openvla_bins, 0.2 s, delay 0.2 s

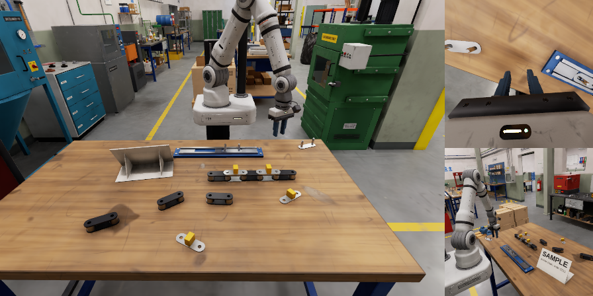R 260 -71 1015, 1 86 51, -87 26 -42, 32. Base. Camera 551, -1 -86 -51

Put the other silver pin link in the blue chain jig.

164 124 134 128 110 116 75 128 128 128
